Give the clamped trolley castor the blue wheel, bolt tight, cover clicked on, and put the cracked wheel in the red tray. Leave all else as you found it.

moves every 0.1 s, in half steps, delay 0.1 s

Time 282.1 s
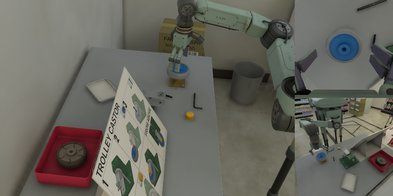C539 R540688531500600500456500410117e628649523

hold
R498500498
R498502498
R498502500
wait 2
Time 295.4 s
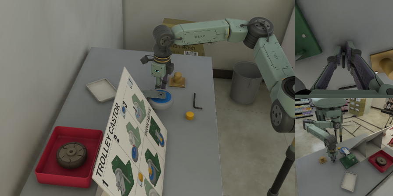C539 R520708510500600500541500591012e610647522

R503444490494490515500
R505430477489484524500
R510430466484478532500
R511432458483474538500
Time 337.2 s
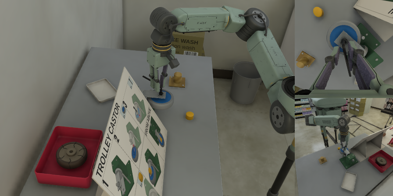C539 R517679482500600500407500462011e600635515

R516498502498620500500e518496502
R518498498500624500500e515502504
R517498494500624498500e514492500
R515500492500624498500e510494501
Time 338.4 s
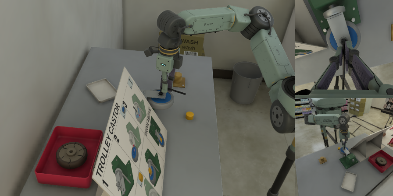C539 R522679476500600501570499571004e602634515

R485502490498620500500e482510500
R483502494498622500500e484502498
R481502496498622500500e486504498
R482502500500622502500e491494495
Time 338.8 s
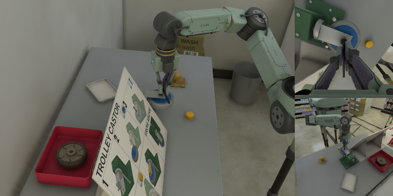C539 R519679474501600500600499502004e598635515

R482502504500616502500e492500497
R487500506500600502500e496496497
R491500505500572502510
R494500503500540502508
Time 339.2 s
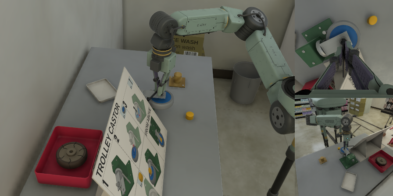C539 R516679475500600500576500435007e597633514

hold
hold
R500496502
R500478500
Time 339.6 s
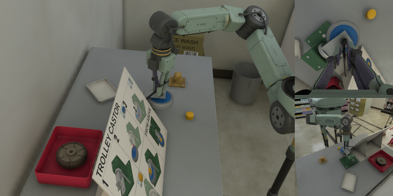C539 R516679475500600500574500433014e597632513

R500462500
R500468500
R500488500
hold
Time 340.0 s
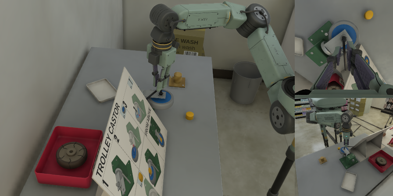C539 R516674475499600500574500433014e598630512

hold
R501486490500490500486
R501472480500478500500
R502456469500464500500
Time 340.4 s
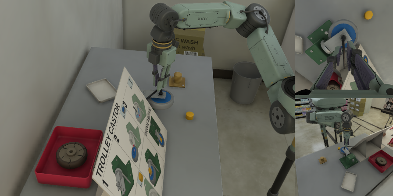C539 R516671473499600500579500439010e597629511

R504452465500454500500
R502476466500448500500
R502512467500446500500
R501546476500452500500e478540515
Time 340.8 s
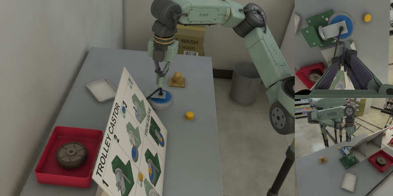C539 R517666466500600500595500470000e593630510

R500564482500460500500
R501562490500476500500
R501546496
R500522500
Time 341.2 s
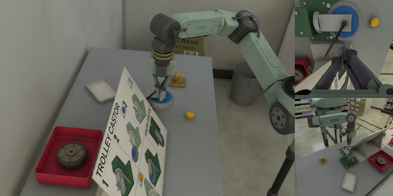C539 R517679464500600500599500489000e590637513

R500508502
hold
hold
R474500505500488500500
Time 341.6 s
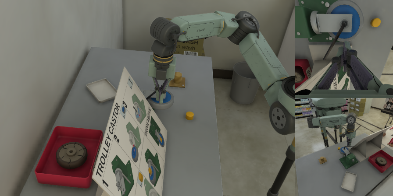C539 R517679464500600500599500490000e590638514

R451502512500474500500
R445502525500468500500
R453502540500468500500
R464500553500468500500
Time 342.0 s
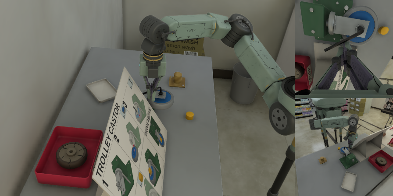C539 R507679469500600499600500509000e584641512

R475502558502470500500
R487502554502480502500
R496500545
R503500536
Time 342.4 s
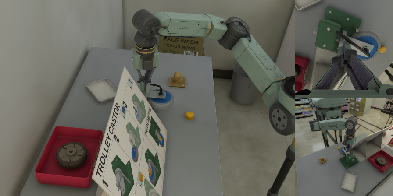C539 R503679480500600500597500524000e584643513

R505502526
R504502516
hold
hold
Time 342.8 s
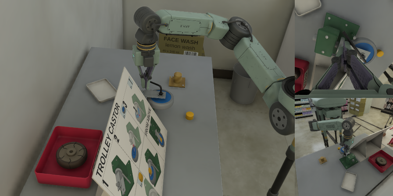C539 R504680483500600500597500524000e585643514

hold
R503500508
R506500513
R506500515
R506502513
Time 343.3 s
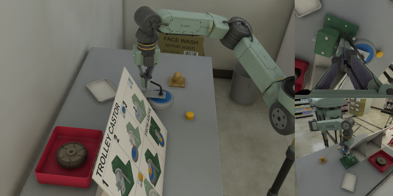C539 R505679484500600500597500524000e586644514

R505502511
hold
hold
hold
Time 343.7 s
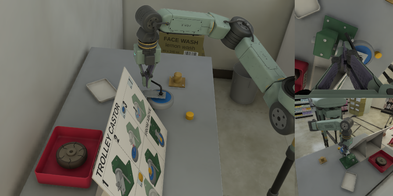C539 R505680485500600500597500524000e587644515

R508502513
R510502519
R510500519
hold
hold
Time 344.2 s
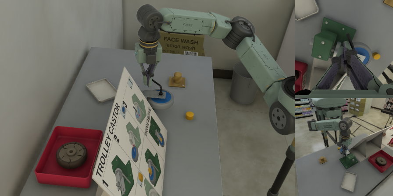C539 R506679487500600500597500524000e589644515

hold
R505502507
R509502511
R512502515
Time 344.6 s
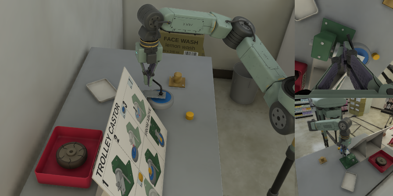C539 R507679488499600500597501525000e589644516

R512502515
hold
hold
hold
R496502499e490506497
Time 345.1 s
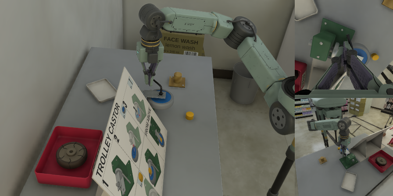C539 R507679488499600499597501525000e590644516

R486502486
R488502485
hold
R499500496
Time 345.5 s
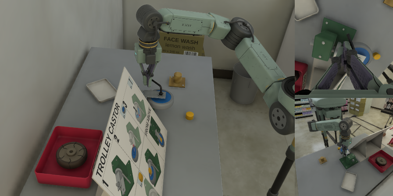C539 R505680486500600500597500524000e587644515

hold
hold
hold
R500480500500500500517
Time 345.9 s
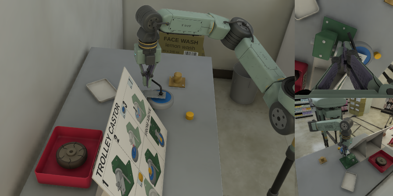C539 R505680486500600500597500524000e587644515

R500464500500498500500
R500464500500488500500
R500476500500474500500
R502482500500458500500
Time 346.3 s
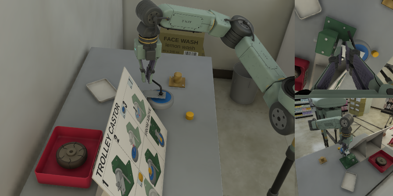C539 R505673486500600500595500532017e586642514

R504478499500444500500e505484495
R504476499500438500500e507478493
R506476499500434500500
R506478499500432500500
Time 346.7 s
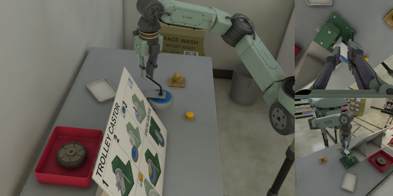C539 R506669485500600500577500564017e587639512

R506480499500432500500
R506482499500434500500e505484495
R506484499500434500500e507482495
R506484501500434500500
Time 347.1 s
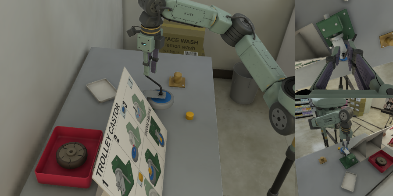C539 R507665485500600500538500592017e587637512

R506488499500434500500
R506492499500432500500e508490499
R508492499500432500500e512486498
R510492499500434500500
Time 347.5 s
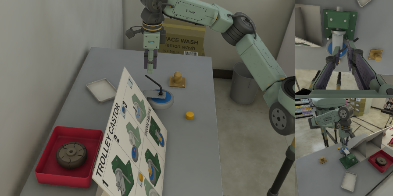C539 R509662485500600500484500599017e588636512

R508498499500434500500
R506500499500432500500e510498503
R506502501500432500500
R508504501500434500500
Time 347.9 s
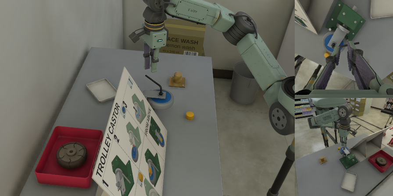C539 R511662485500600500440500580017e589637513

R506508499500434500500e509504505
R506508499500436500500e514490500
R508508499500434500500e511502505
R508512499500434500500e505514507
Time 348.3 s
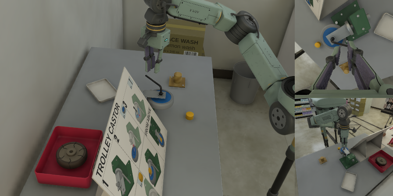C539 R512664485500600500410500544017e591638513

R506516499500434500500e511502505
R506518499500434500500e511502505
R506518499500434500500e507510507
R506520499500434500500e511504507
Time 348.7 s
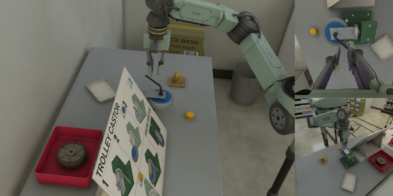C539 R513667485500600500400500497017e592639515

R504520499500434500500e511506507
R504520499500438500500e505514507
R504520499500444500500e507510505
R502512500500458500500e512492500
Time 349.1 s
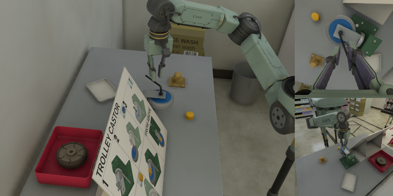C539 R514671485500600500409500459017e594641516

R502506500500470500500e508486497
hold
R500502500500496500500
hold
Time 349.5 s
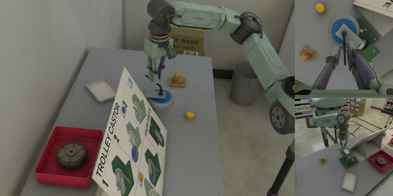C539 R514673485500600500418500443017e595639516

hold
R498504500498498498500
R496512502496496497500
R496518502494494497500
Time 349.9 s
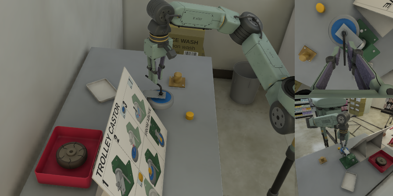C539 R514674485501600498419500441017e594640516

R498522500494494497500
R500520500
R500518500
hold
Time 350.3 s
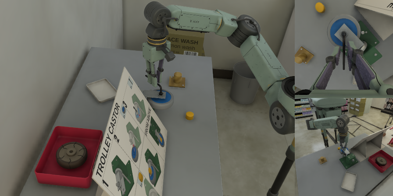C539 R514678485503600496420500440017e594643517

hold
hold
R500500500500500500483
hold
hold
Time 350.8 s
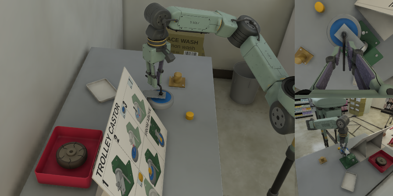C539 R514678485503600496420500440010e594643517

hold
hold
hold
hold
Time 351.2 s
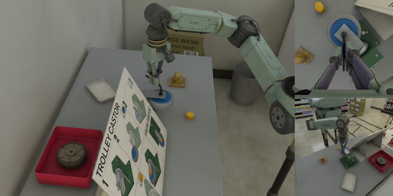C539 R514678485503600496420500440005e594643517

hold
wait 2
R500488500
R503476496500502498500
R516478480493506493500
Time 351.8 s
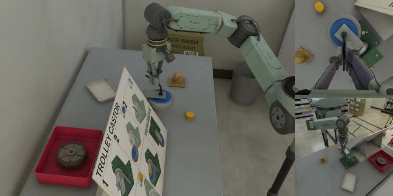C539 R514676485503600496420500440005e593642517

R531490462488512485500
R545506454491520477500
R553514455496524472500
R549512470501522474500
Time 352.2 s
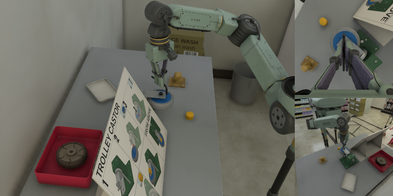C539 R521675478514599490414507449005e593641516

R541506487501516478500
R522502497
R508500499501502496500
hold
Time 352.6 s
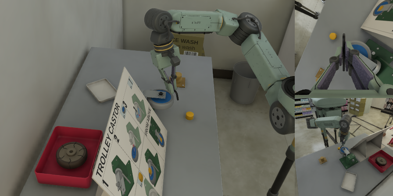C539 R528677475525596489411518457005e594640516

hold
hold
B501498500
B503494500
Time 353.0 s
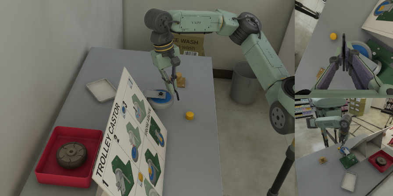C539 R528677475525596490412518457005e594640516

B505489500
B506485500
B508481500
B510478500
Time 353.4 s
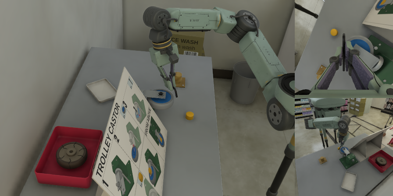C539 R527677481525596490412518457005e592640522

B511474500
B513470500
B514467500
B516465500
